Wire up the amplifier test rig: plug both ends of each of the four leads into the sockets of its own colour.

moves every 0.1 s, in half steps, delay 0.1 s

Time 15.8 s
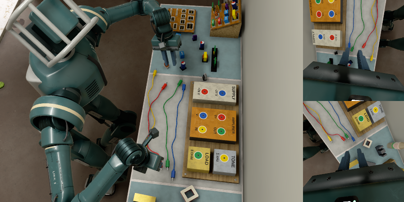C558 R491774353529595510589477462024e426760306 L505780464518596478408524531024e478763541

R501548527467484513500e558494516 L489536498534504495500e528472474
R502546526468484514500e557492519 L489534498532504496500e530472470
R501546524468484514500e560490522 L489534498532504496500e527474467
R501546524467484513500e559490525 L490532500534504495500e529474463
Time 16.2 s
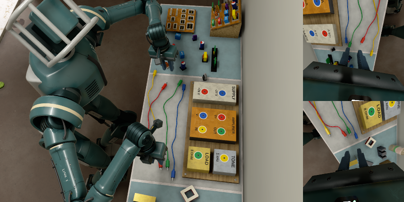C558 R492784359519598489595479478024e438759310 L503788464521598501410519539024e485757535

R503542523467484513500e559486528 L492530499534504495500e531472459
R501540522468484514500e560484532 L492530499532504496500e529472455
R503538520468486514500e559476535 L492530499532504496500e528474451
R503538520468486514500e561466537 L490528497532504496500e526474445
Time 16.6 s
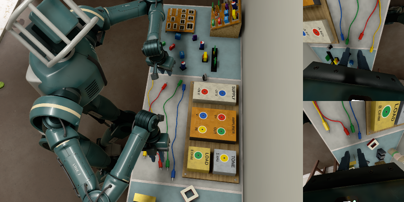C558 R492793364512594467599485494024e451755317 L501795464525594524412512545024e491751526

R502538519468484514500e560462542 L492528499534504495500e527474439
R502538519468484514500e559466548 L492530499532504496500e524476442
R501538517470486513500e554476552 L493532498530504497500e521482441
R502538516473488511500e549486551 L493532498526504498500e514484442
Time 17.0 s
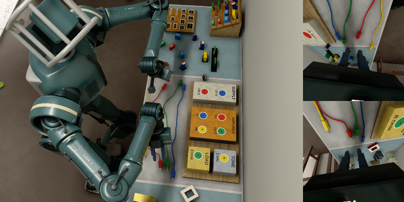C558 R493801368507584447600496507024e464748327 L499801464529584545413503550024e496746513

R500532510483492508500e529492535 L496526498516502498500e513486460
R499520506492496503500e515494519 L497518500507502500500e507490477
R500510503498498501500e505498506 L497510500
Re501498502 L499502498500500500500
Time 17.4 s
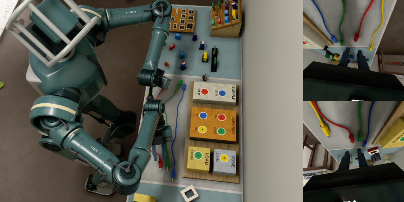C558 R493805369506580440599500511024e469747332 L499805464531580552414500551024e497744507

hold
L500500500
R500502500 L500502500
R497514500500502500500e502496503 L498516501e501494492
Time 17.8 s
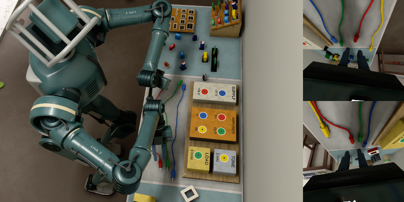C558 R493806369507580440599500511024e469747332 L499805464531580552414500551024e497744507

R497528500500506500500e507492510 L497530500500498500500e505488484
R497536500500506500500e511488514 L497538500500496500500e505490481
R497534500500506500500e508490511 L499538498e501490479
R499520498e505496506 L500524500e502490486
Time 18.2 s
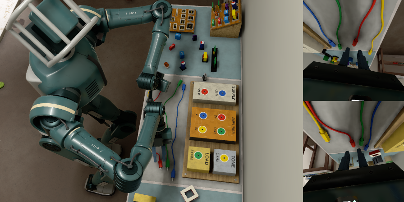C558 R493812369504580440600500508024e470745334 L498812464530580552413500549024e498742503

R500506500e501498502 L500506500500500500500e500496497
hold
hold
R500506497500488500500e500486500 L500506503500508500500e500486493
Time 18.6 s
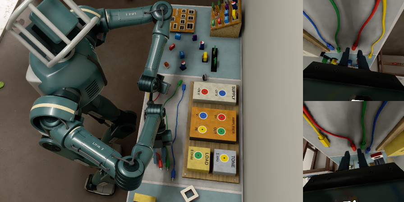C558 R493813369504580440600500507024e471745335 L498814463530580552413500549024e498742502

R499512496500476500500e501476502 L499514506500516500500e500478493
R499518496500478500500e501484502 L499520506500516500500e500486497
R500522497500484500500e500502500 L498524504500512500500
R502520499 L501522502
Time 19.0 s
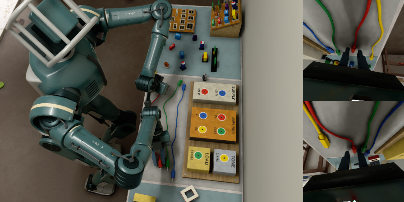C558 R493817369513580441598500522024e471742335 L498818465535580549419500559024e498739501

R500518500 L500518500
R500512500 L500514500
hold
hold
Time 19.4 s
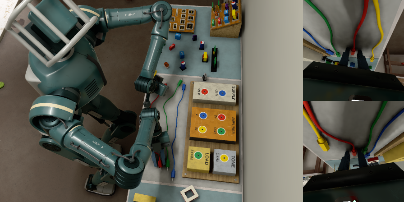C558 R493818369514579440598499522023e471743335 L498818465536579550419500559024e498740501

R500508500502500503477 L500508500498500501476
R500504500 L500504500
L501502502
R494504499501500502500
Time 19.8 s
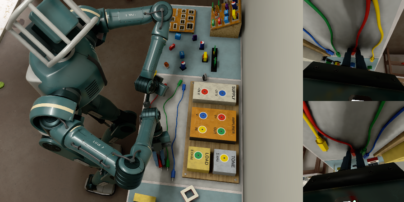C558 R493818369514580441597500522014e471743335 L498818464536579549419500559014e498740501

L501502502
hold
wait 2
R497494500 L501494502
R499482498501502502500 L501482502498498501500
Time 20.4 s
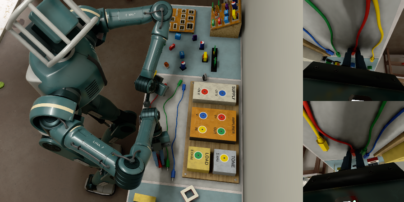C558 R493818369514580441597499523014e471742335 L498818464536579549419500559014e498740501

R502454499504502499500 L498458501495498504500
R504432499510504500500 L496442501491496504500
R510420503520506500500 L493438500482494506500
R514422505530508500500 L491442502472492509500
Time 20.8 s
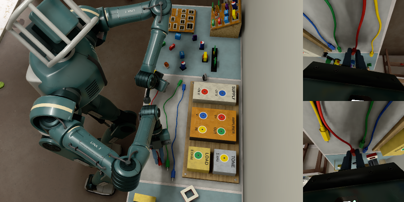C558 R493807369513583446598498520014e466735329 L498809465533583545418501557014e496733508

R518434507534510499500 L494456502467490510500
R520444507536512498500 L496468501466488511500
R524456512536512498500 L500476500467488513500
R529462515536510498500 L504480499467490513500
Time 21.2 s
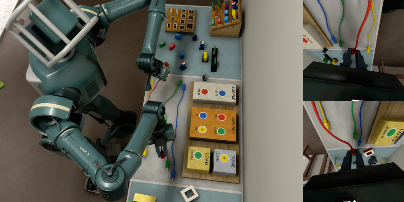C558 R498792370511595471599492511014e457732321 L496799465522595523413508548014e490730525

R533468520536510498500 L509484498466490511500
R535474523536510498500 L512488496466490511500
R539478528536510498500 L518488497464490512500
R541482531536510498500 L520490497464490512500
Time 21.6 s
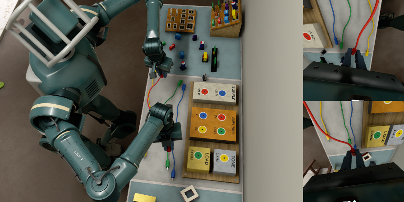C558 R505786375511599496599489501014e454733318 L499796464512599499409512539014e483734539

R545488536536510498500 L526492495466488511500
R549492538537512499500e508512504 L531494494466488511500
R553496543539512498500e509512506 L537494492466490511500
R554500547538510497500 L540496493466490511500
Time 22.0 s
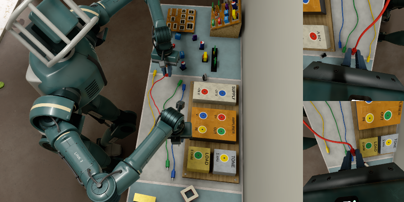C558 R514784382512597519599489491014e455735319 L504794463506597478405512530014e476738547

R553506550536510498500 L544496492464490512500
R553508550536510498500 L546496490466490511500
R554512552536510498500 L547496489466488511500
R554514552538512497500 L549496488466488511500
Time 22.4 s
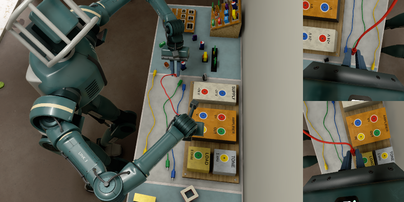C558 R527785394517587546598492480014e460742322 L515793461500587451402510518014e473743550

R553518553536512498500 L549498488466490511500e498520501
R549518551536510498500 L548500486466490511500e505522494
R548522554536510498500 L549502485467490513500
R548524554533510497500 L548502484468490511500
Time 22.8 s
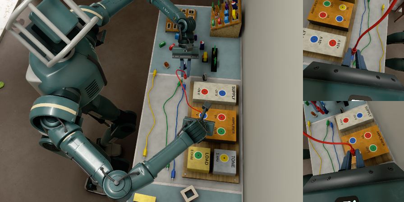C558 R537788404522574564596496472014e464751327 L524793459497574433401505510014e474748549

R542526548526508498500 L541506484473492508500
R533524540519506498500 L533508485479492506500
R519518525510504497500 L520510487490496503500
R511510514 L508508491496498501500
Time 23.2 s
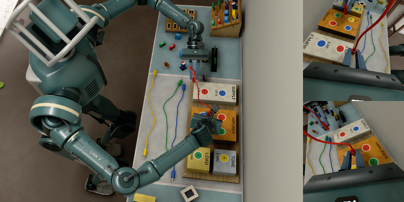C558 R546794413526561575594500467014e467759333 L533794455497561421400500504014e476754546

R504504505 L502504496
hold
hold
R500500500
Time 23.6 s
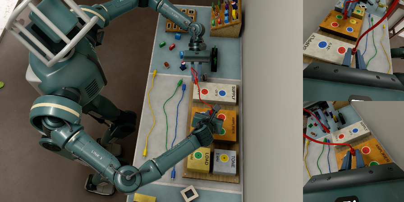C558 R546795414527560575594500466014e468759334 L533795454497560420400500503014e477754546

L500500500
R514500502 L511502494
R531502504 L525502486
R545504506 L535504481
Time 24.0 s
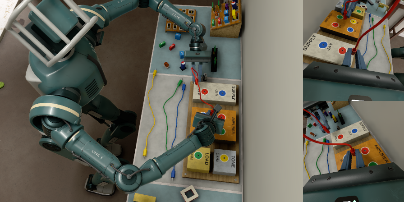C558 R551795415527560575594500466014e470760337 L537795453497560420400500503014e478755544

R552508508 L541506478502500499500
R543510507 L535510481
R529514505 L523514487
R516516501 L512516496500500500500
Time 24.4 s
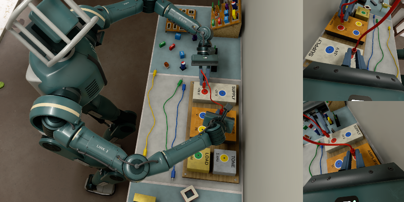C558 R558797416527560575594500466014e475761346 L543797449497560420400500503014e483756537

R506518501 L506516498
R502518499 L502516499
R500516500 L499516498
R500516500 L498518501
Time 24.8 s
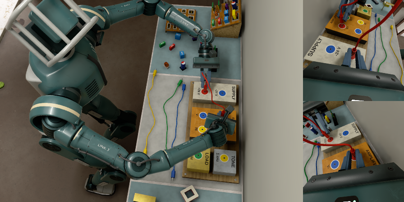C558 R559801416527560575594500466014e475763347 L543801449497560420400500504014e484758536

R500518500498500501500 L501518502503500500500
R500514500 L501516502
hold
hold
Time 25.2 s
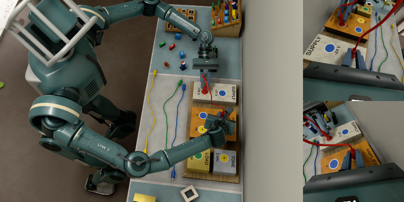C558 R559802416527560575594500466014e475763348 L543802449497561421400500504014e484759535

R499522498496500501500 L501522502503500500500
R499532498494500502500 L500530503506500501500
R498542497492500503500 L500540503508500501500
R499546496 L500542503508500501500
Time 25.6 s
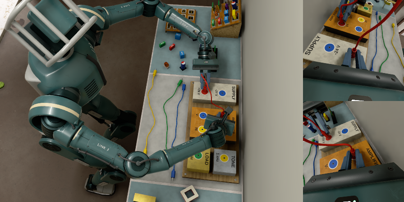C558 R559803416528561575594498466014e475764348 L543803449498561421400501504014e484759535

R499552496492498506500 L501548504510500503500
R499556496490498507500 L501552504
L501552504511500504500
hold
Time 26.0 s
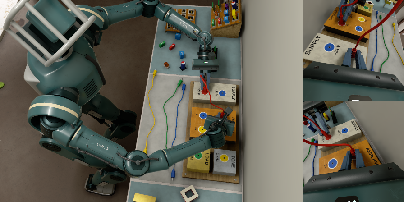C558 R559804416528560575594498467014e475764349 L543804449498561421400502504014e484760534

hold
hold
R499556496489500508500 L499552506
R499558496 L499554506512500503500
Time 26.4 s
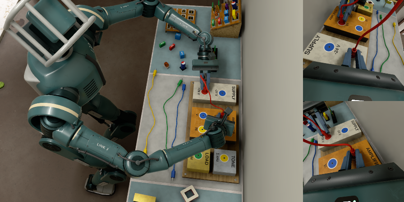C558 R559804416528561575594498466014e475765349 L543804449498561421400502504014e484760534

R499560496 L499554506
R498560494489500508500 L499556506e505500494
hold
hold
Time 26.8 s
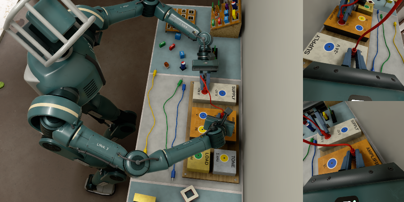C558 R559805416528560575594498466014e475765349 L543805449499561421400502503014e484759534

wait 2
R499542496492500506500 L501538504508500504500
R500526497496500505500 L500522503504500505500
R500512500499500506500 L500510500501500504500
R500500500500500503500 L500500500500500503500
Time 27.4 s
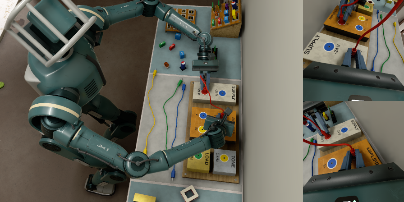C558 R559805416527560575594499466014e474765348 L543805449498561421400501503014e484759535

R500496500 L500498500
L500496500
hold
hold
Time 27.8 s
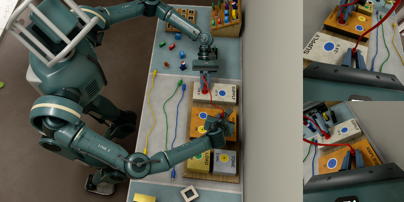C558 R559805416527560575594500466014e474765348 L543805449497561421400500503014e484759535

R500498500501500502510 L500498500498500501510
R500500500 L498500501
R497502492 L499496508
R492494483 L498494517
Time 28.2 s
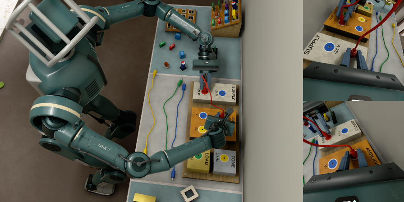C558 R559804416527560575594500466024e474764348 L543804450497560420400500503024e484759536

R479478463497500500500 L491480532502500499500
R466464443496500501500 L483472543504500499500
R451460426487498502500 L470476546513502498500
R443464425478496507500 L459486536523502497500
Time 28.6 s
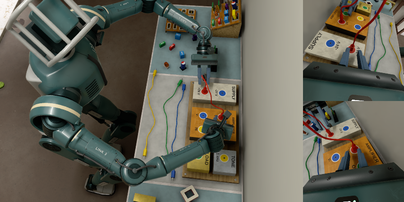C558 R552797405526564573594499467024e469760336 L540799458497564423400501504024e480755542

R440472428467496510500e469440443 L456494528533502497500
R442480436463496511500e476440458 L458500517536504498500
R444488440463494511500e479450469 L462506509539504498500
R445494441463494511500e482458476 L462510506540502497500
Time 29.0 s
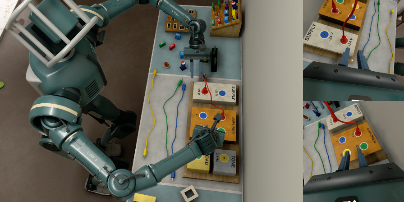C558 R541792392520579557595498469024e463748325 L532798462498579439400501506024e478747546

R444498442462496509500e481460479 L464512502539502495500e505482496
R443502445460496510500e489476486 L467512500538504497500e519466478
R446508448461494512500e486470488 L472514499539504498500e517472482
R448512449463494511500 L476514498540504497500e528466464
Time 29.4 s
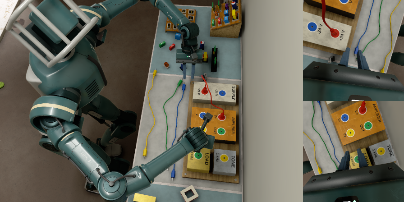C558 R528793379511595530596497474024e459741321 L524801462500595467400503509024e481741542

R450514450462496509500 L478516497540504497500
R452518454462496509500 L482512496540502497500
R456524456463496511500 L486516498539502498500
R460526460461496512500 L492514499538504497500
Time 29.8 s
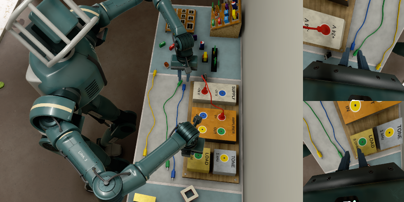C558 R517796369504600503597497477024e457737320 L519804462502600496401502511024e488735531

R463528465460496510500 L497514500538504497500
R467530467462494509500 L500512500539502495500
R473532471463494511500 L504512499539502495500
R475532474463496511500 L506514501538504497500
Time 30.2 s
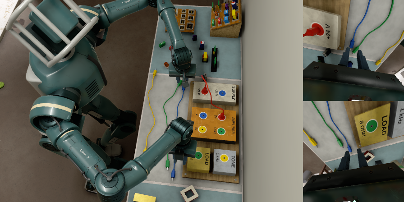C558 R510803362497597475598498481024e460736323 L519807462505597525401502514024e494733517

R479536479466496508500 L508518501536504498500
R481540482470496507500 L508520501532502499500
R489534488479498506500 L507518500520500497500
R496520495 L504514502509500498500
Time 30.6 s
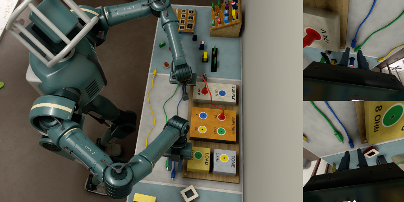C558 R506810358492589456599500484024e465739328 L521810462507589544401500516024e497735504

R499510498497500500500
hold
hold
hold
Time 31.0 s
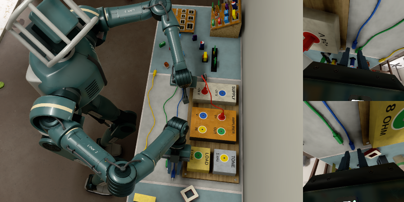C558 R506812358492588454599500483024e466739328 L521812462507588546401500516024e497735504

R500512503500496500497 L500514500500498500497
R500524503500492500500 L500526500500496500500
R500530503 L498526501500496500500
R500526503501496502500 L497516500
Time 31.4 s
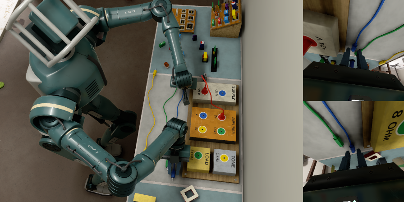C558 R506816358494588453599500487021e466741329 L521815462506588546401500513021e498737503

R500520500 L497514500
R500516500 L500514500
R500510500 L500514500e501502494
L500514500
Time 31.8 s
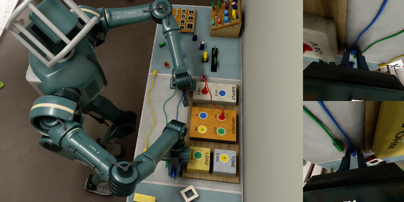C558 R506818358494588453599500488021e466743329 L521819462506588546401500513021e498739502

L502510499
hold
hold
R500506500501500502479 L503506500500500500479
L503504500
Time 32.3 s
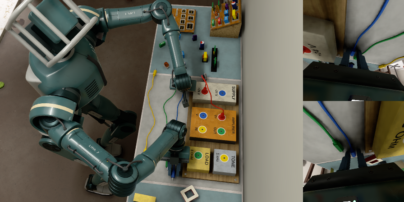C558 R506818358494588453599500488019e466743329 L521819462506588547401500513020e498739502

L502502499
R496504501 L500502500
hold
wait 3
R496500501 L500494500
